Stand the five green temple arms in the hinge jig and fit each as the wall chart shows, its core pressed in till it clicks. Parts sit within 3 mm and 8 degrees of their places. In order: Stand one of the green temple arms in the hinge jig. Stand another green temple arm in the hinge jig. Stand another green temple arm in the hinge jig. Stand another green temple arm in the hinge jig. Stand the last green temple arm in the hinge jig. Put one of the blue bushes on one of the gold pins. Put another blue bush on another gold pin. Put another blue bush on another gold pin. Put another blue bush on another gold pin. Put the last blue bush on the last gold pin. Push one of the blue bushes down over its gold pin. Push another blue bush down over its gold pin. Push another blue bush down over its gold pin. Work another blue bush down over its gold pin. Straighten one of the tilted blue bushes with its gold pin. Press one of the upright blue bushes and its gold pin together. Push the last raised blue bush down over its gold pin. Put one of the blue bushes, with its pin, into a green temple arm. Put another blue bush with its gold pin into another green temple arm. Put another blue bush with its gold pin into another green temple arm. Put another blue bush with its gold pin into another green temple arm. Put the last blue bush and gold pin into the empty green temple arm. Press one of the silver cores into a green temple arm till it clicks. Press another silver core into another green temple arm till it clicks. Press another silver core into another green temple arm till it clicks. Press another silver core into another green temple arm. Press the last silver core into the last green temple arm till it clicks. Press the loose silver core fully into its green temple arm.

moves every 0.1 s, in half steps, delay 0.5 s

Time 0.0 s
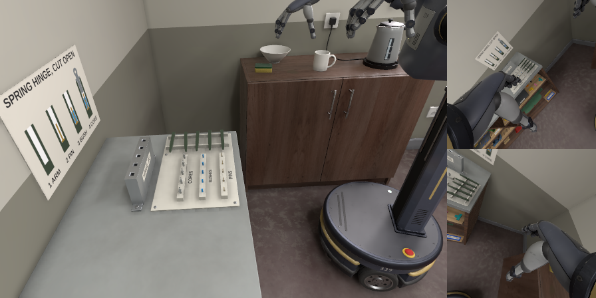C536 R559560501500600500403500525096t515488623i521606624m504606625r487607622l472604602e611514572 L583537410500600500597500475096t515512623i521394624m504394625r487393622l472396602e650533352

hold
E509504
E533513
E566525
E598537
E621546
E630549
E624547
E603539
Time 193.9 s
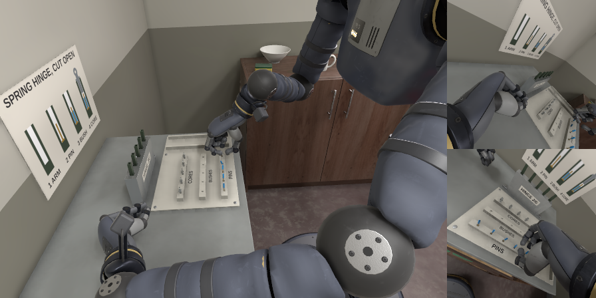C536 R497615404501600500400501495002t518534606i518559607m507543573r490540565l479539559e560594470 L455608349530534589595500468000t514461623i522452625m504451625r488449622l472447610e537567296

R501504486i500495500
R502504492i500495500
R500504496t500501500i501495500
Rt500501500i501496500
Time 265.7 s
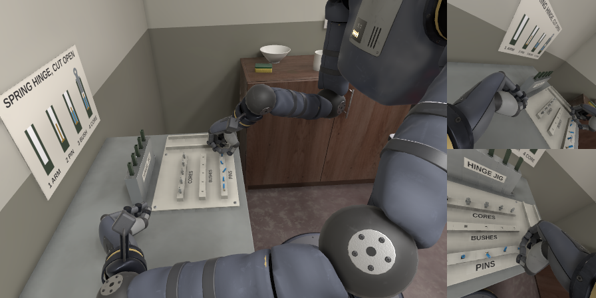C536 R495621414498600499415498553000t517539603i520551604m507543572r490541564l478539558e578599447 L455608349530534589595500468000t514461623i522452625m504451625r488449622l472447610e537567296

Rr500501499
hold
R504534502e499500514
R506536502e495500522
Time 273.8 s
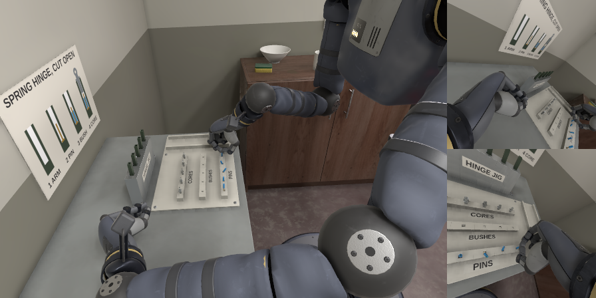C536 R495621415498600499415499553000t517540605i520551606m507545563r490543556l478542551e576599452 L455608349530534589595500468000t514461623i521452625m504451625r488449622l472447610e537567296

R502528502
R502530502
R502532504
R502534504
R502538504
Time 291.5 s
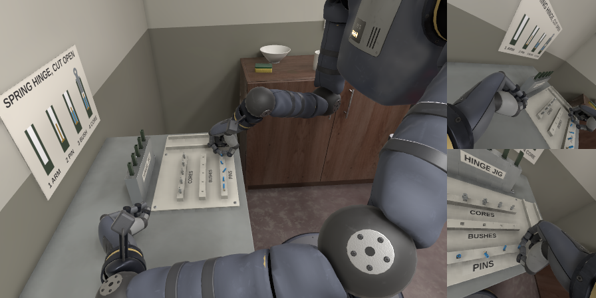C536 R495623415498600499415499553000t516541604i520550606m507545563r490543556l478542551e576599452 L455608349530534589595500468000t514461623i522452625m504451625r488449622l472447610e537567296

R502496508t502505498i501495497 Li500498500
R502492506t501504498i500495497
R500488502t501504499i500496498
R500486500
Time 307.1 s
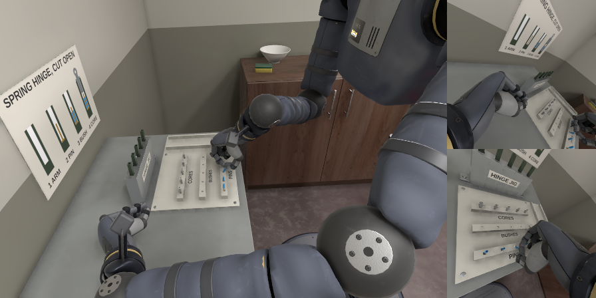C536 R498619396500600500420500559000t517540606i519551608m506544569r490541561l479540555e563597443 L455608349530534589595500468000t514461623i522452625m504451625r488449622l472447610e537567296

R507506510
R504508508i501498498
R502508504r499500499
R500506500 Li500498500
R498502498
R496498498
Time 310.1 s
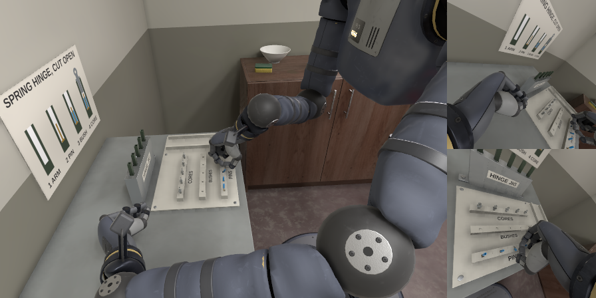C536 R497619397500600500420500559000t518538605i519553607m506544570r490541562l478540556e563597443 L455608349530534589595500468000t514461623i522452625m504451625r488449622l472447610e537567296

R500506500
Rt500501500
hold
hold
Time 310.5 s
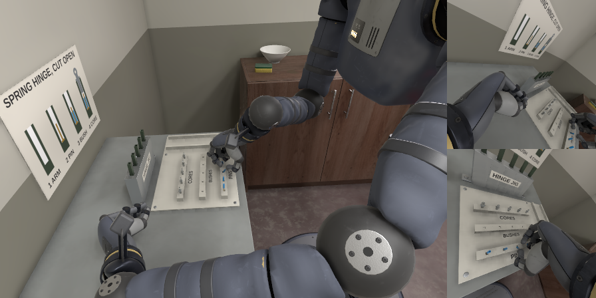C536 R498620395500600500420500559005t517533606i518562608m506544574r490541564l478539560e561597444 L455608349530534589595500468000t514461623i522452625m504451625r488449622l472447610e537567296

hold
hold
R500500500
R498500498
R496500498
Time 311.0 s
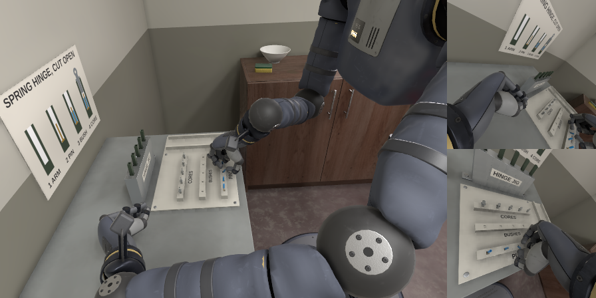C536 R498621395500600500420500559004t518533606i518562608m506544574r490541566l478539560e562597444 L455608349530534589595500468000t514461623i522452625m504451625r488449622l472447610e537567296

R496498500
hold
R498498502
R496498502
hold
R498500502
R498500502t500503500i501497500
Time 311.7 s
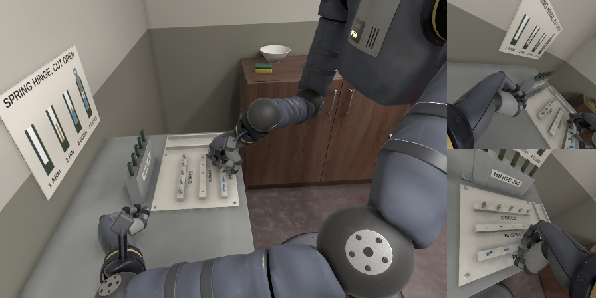C536 R497621395500600500420500559004t518533606i518562608m506544574r490541566l478539560e561597444 L455608349530534589595500468000t514461623i522452625m504451625r488449622l472447610e537567296

Rt500504500i501496500
hold
Ri500496500
Rt500501500i500496500
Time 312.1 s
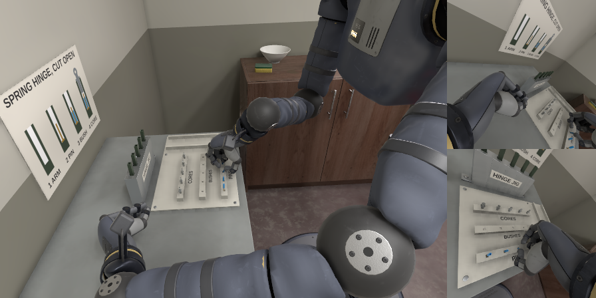C536 R496621396500600500420500559004t518533606i518562608m506544574r490541566l478539560e561597444 L455608349530534589595500468000t514461623i522452625m504451625r488449622l472447610e537567296

Rt500501500i500496500
Rt500502500i501496500
Rt500503500i500497500
Rt500504500
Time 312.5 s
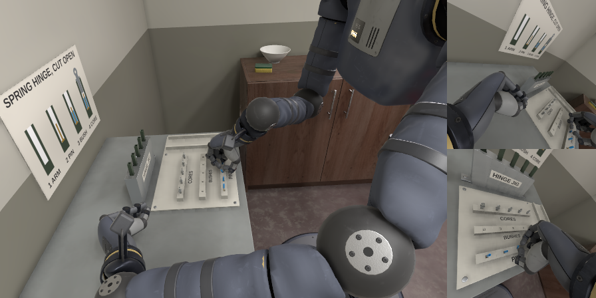C536 R496621396500600500420500559000t518537606i519557608m506544574r490541566l478539560e561597444 L455608349530534589595500468000t514461623i522452625m504451625r488449622l472447610e537567296

Rt500502500i500501500
Rt500501499i500498499m500500499r500500499l501500499
Rm500500497r500500498l501500498
Rr500500498
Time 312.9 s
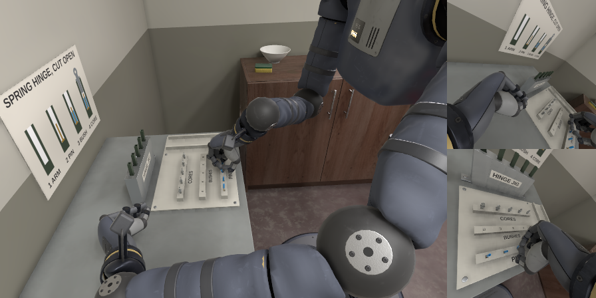C536 R496621396500600500420500559000t518539607i519553608m506544574r490541566l478539560e561597444 L455608349530534589595500468000t514461623i522452625m504451625r488449622l472447610e537567296

Rm500500498r500500498l500501498
Ri500498499
R500498500t500502499i500497499m500500498r500500499l500501498
R500496502r500500499
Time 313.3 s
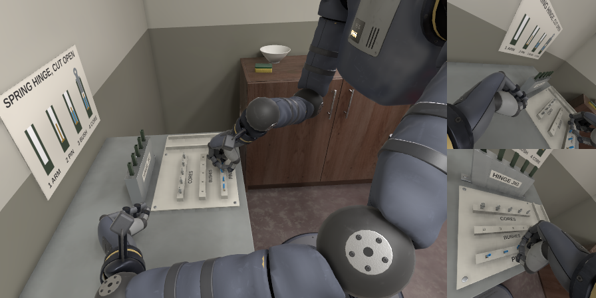C536 R496621396500600500420500559000t517540606i519552608m507544572r490541564l479539559e561597444 L455608349530534589595500468000t514461623i522452625m504451625r488449622l472447610e537567296

R500494502m500500498r500501498
R500494500i501497498
R498494498l500500499
Rm500500499
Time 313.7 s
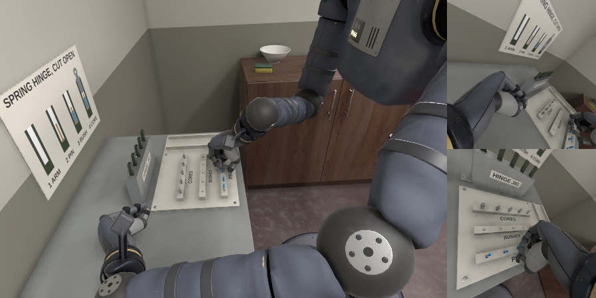C536 R496620396500600500420500559000t517540606i519552608m507544571r490541563l478540557e561597444 L455608349530534589595500468000t514461623i522452625m504451625r488449622l472447610e537567296

R496500498
R496500498
Rl501500500 Li500497500
hold
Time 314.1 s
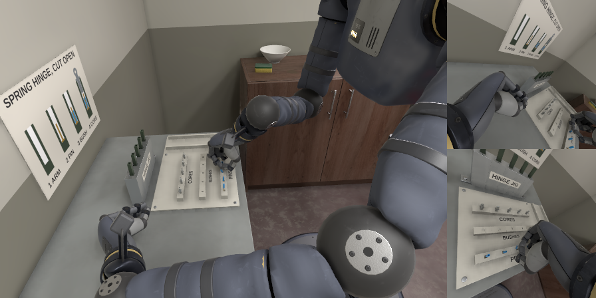C536 R496619396500600500420500560000t517540606i520551608m507544569r490541561l478540555e560597444 L455608349530534589595500468000t514461623i522452625m504451625r488449622l472447610e537567296

R500500500
hold
Ri500498499
hold
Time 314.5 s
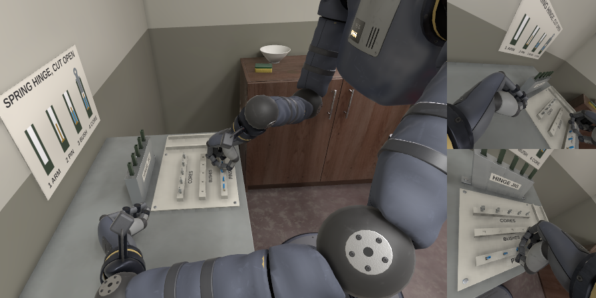C536 R495619395500600500420500559000t517540606i519551608m507544568r490541561l479540555e560596443 L455608349530534589595500468000t514461623i521452625m504451625r488449622l472447610e537567296

hold
R500502498
R502504498
R502504500i500499499
R502506500t500501499
R502506502
R502506504
R502506504
R504508504t500501500
R504508504i501498499
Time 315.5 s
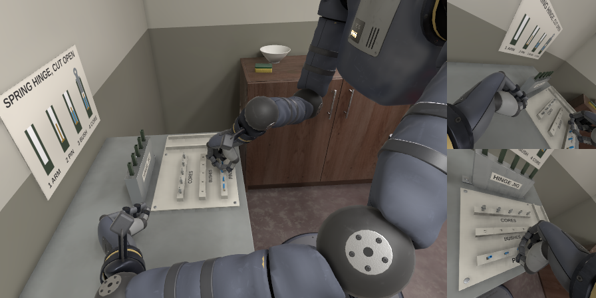C536 R495620395500600500420500559000t517540606i519552608m507544568r490541561l479540555e560597443 L455608349530534589595500468000t514461623i521452625m504451625r488449622l472447610e537567296

R504510506t500502501i501497499
R504510506
R504512506
hold
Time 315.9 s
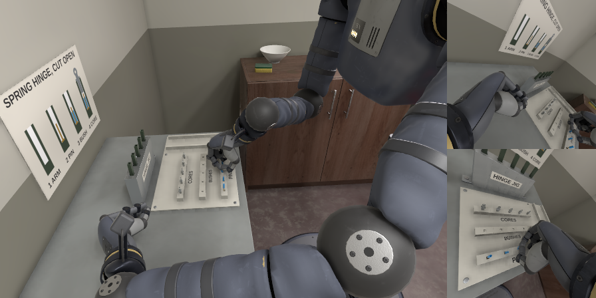C536 R496620395500600500420500559000t518540605i519552608m507544568r490541561l479540555e561597444 L455608349530534589595500468000t514461623i521452625m504451625r488449622l472447610e537567296

hold
hold
hold
hold
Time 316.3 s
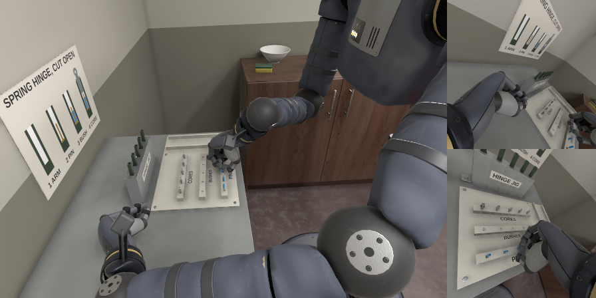C536 R496621396499600499420500559000t518541604i520552608m507544568r490541561l479540555e561597444 L455608349530534589595500468000t514461623i521451625m504451625r488449622l472447610e537567296

R502508504
R502504502
R498498500
R498490498t500502499i500497498
R500488498
R500492498
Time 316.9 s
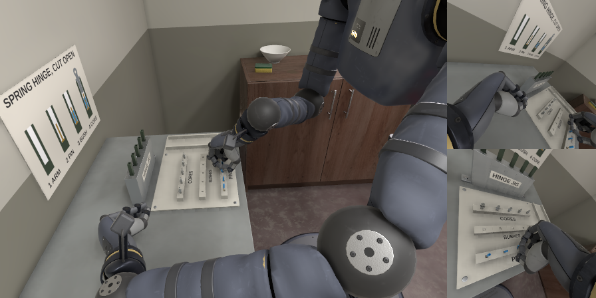C536 R496621396500600500420500559000t518541605i520552608m507544568r490541561l479540555e561597444 L455608349530534589595500468000t514461623i521451625m504451625r488449622l472447610e537567296

R498496496
R496498496
R496500496
R498500496
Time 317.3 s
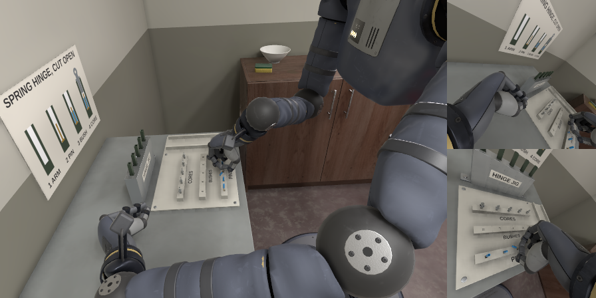C536 R496620396500600500420500560000t517540606i519552608m507544568r490541561l479540555e561597444 L455608349530534589595500468000t514461623i521451625m504451625r488449622l472447610e537567296

hold
hold
hold
Rt500501499
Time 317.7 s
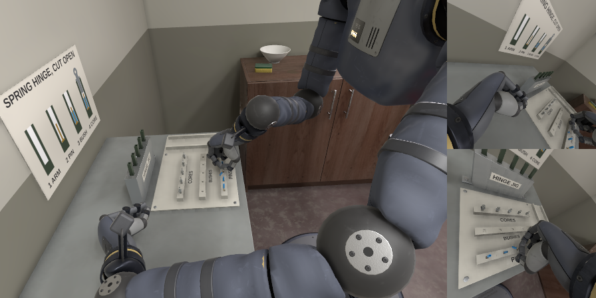C536 R496619395500600500420500560000t517540606i519551608m507544568r490541561l479540555e560597443 L455608349530534589595500468000t514461623i521451625m504451625r488449622l472447610e537567296

Ri500498499
hold
R500500500
hold
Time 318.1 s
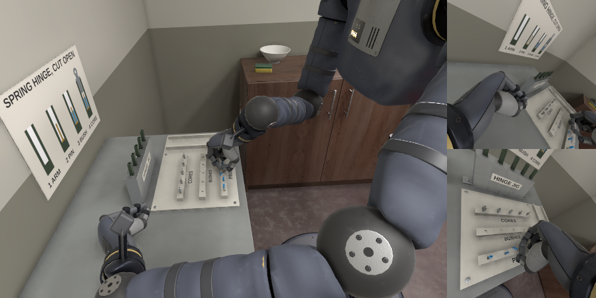C536 R495619395500600500420500559000t517540606i519551608m507544568r490541561l479540555e560596443 L455608349530534589595500468000t514461623i521451625m504451625r488449622l472447610e537567296

hold
R500500496506494496500t500499499i500501499m500500501r500500501l500500501e478496505
R498500494514488493500t500496500i499506500m500500502r500500502l500500502
R496500492517482489500t500493501i499509500m499501504r500501503
R497500488519478487500t500494501i499508500r500500502l500500502e460486496
R497500490519480489500m500500502r500500502e460486498
R498504494516486491500m500500502
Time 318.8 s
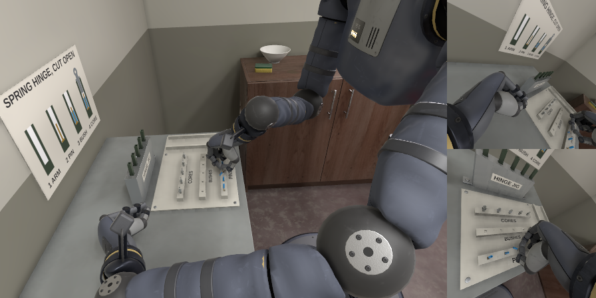C536 R495619394502600503418500557000t517539606i519552608m507544569r490541561l479540556e558596443 L455608349530534589595500468000t514461623i521451625m504451625r488449622l472447610e537567296

R500510496508492496500r500499501l500499501
R500512498m500500501r500499501
R500510500m500499501
R500506502t500501500r500499501l501500501
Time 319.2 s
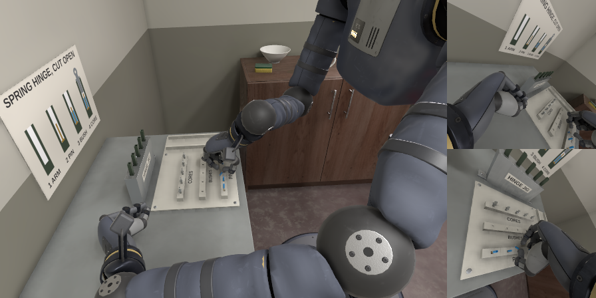C536 R495619393508598517411499545005t517533606i518561608m506544572r490542564l478540558e550594442 L455608349530534589595500468000t514461623i521451625m504451625r488449622l472447610e537567296

R500506500 Li500498500
R500504500
R502502500
hold
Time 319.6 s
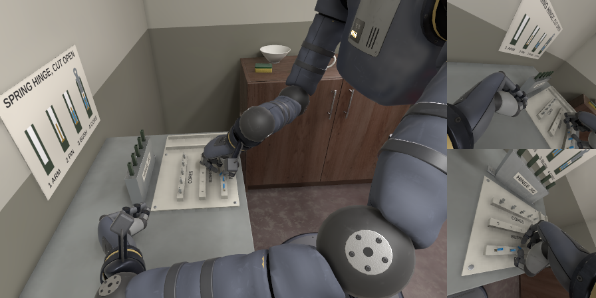C536 R495621392509597521409500542005t517532606i518562608m506544574r490541565l478539559e549593442 L455608349530534589595500468000t514461623i521451625m504451625r488449622l472447610e537567296

R500500500
hold
hold
hold
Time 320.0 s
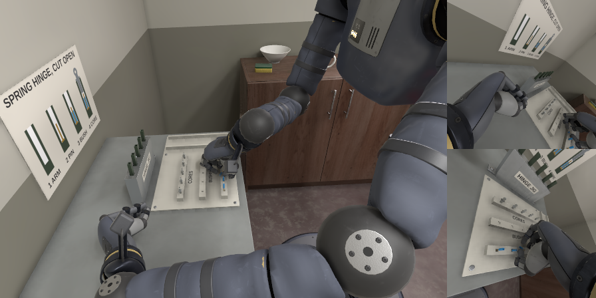C536 R495622393509597520409500542004t517533606i518562608m506543574r490540566l479539560e550593442 L455608349530534589595500468000t514461623i521451625m504451625r488449622l472447610e537567296

hold
Rt500503500i500497500 Li501498500
Rt500504500i500496500
Ri500496500
Ri500496500 Li500498500
Rt500501500i500496500
Rt500501500i500496500
Rt500502500i500496500
Rt500504500
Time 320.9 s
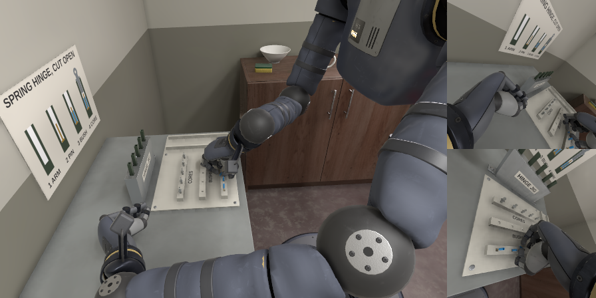C536 R495622392509597520409500542000t517536607i518559608m506543574r490540566l479539560e550593442 L455608349530534589595500468000t514461623i522452625m504451625r488449622l472447610e537567296

Rt500504500
Rt500501499i500498499
R498502502t501502497i501495497m500500498r500501498l500500498
Rt501503497m500500497r500500497
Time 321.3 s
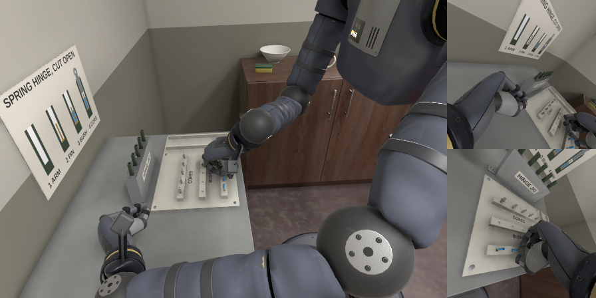C536 R495622392509597520409500542000t517538607i519554608m506543574r490540566l479539560e550593442 L455608349530534589595500468000t514461623i521452625m504451625r488449622l472447610e537567296

Rm500500497r500500497l501500497
Rm500500497r500500497
Rt501505498m500500497r500500497l501500498
R502500500498500500500m500500497r500500497l500500498
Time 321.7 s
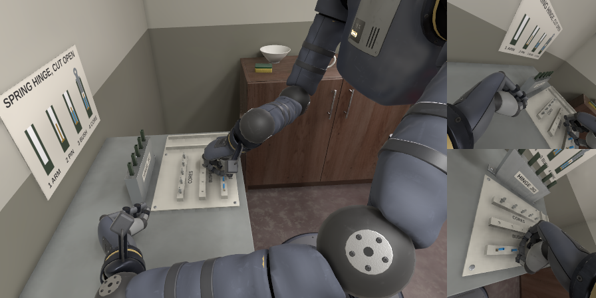C536 R495622392509597520409500542000t517539607i519554609m506543574r490540566l479539560e550593442 L455608349530534589595500468000t514461623i521452625m504451625r488449622l472447610e537567296

R500498500494500500500
R500496500488500505500m500500497r500501498l500500498
R500496502482500509500r500501498l500501498
R500496504477500511500m500501498
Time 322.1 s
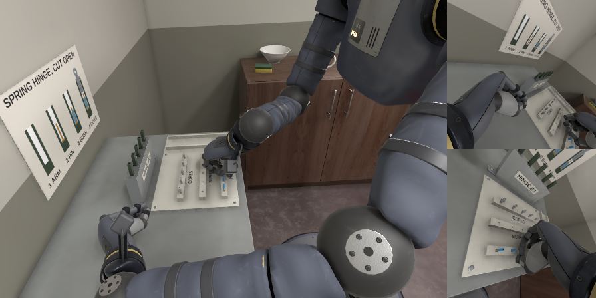C536 R494622393509598520409500542000t517539606i519552607m506543570r490540562l479539556e550593442 L455608349530534589595500468000t514461623i521452625m504451625r488449622l472447610e537567296

R502498504473500514500r499501499l500501499
R502500504471500514500m500501499r499501499l500501499
R502500504471500514500r500501499
R502500504471500514500r500501499
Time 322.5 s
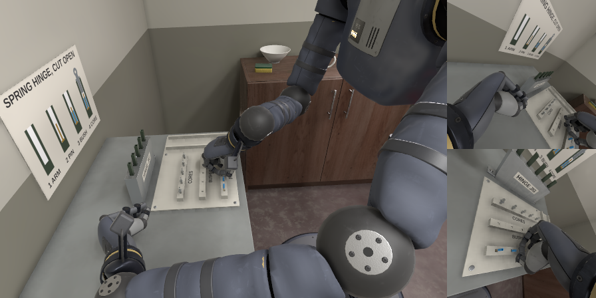C536 R494622392506599512409500542000t518540606i519551607m506543566r490541559l479540554e552594445 L455608349530534589595500468000t514461623i521452625m504451625r488449622l472447610e537567296

R502500504471500514500t500501499i500498499m500500501r500501500l500500501
R502500504473500514500m500500502r500500502e528502544
R502500504475500513500m500499502l501499502
R502500504480500509500m500499502r500499502
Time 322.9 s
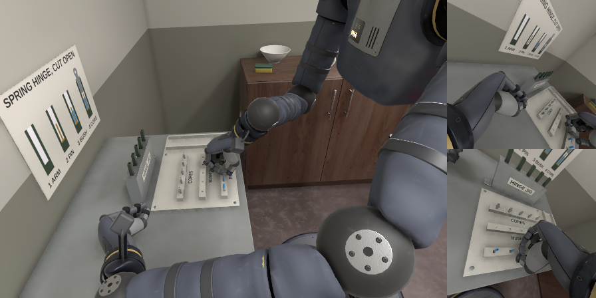C536 R494622392497600493409500542000t518540606i519551607m506544565r490541558l478541552e560597453 L455608349530534589595500468000t514461623i521452625m504451625r488449622l472447610e537567296

R502500502
Li501497500
Ri500499499
R500500500500500500500
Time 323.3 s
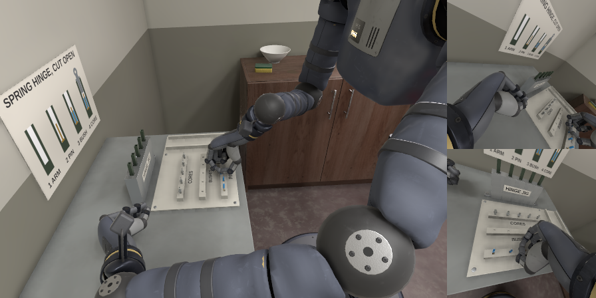C536 R494621392487595472409500542000t517540606i519551607m507544566r490542559l478541553e566597462 L455608349530534589595500468000t514461623i521452625m504451625r488449622l472447610e537567296

hold
hold
R500496500504504498500i500498500
R498492498510508493500
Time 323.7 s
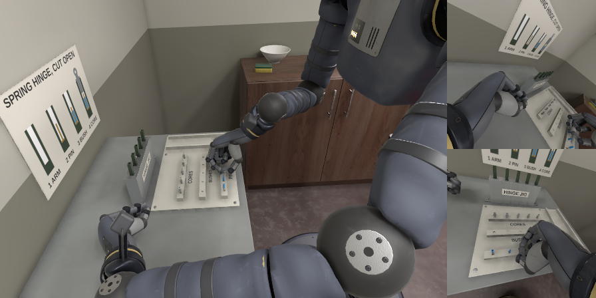C536 R495621392484593466409500542000t517540606i519551607m507543567r490541560l479540554e568597464 L455608349530534589595500468000t514461623i522452625m504451625r488449622l472447610e537567296

R498486494515512489500
R500482492521516487500
R503486488523518487500m500500501 Li500498500
R505492484523518485500
R509498479523516485500e459488442
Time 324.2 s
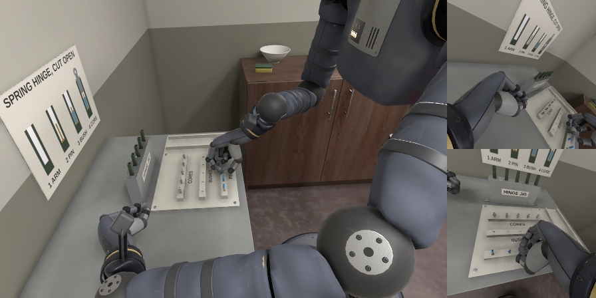C536 R495621392485594468410500544000t517540606i519552607m507543567r490541560l479540554e567597461 L455608349530534589595500468000t514461623i522452625m504451625r488449622l472447610e537567296

R509500479521516487500e451484455
R505502486516512491500e464486468
R504504492510506493500e481492483
R504504498e492496494
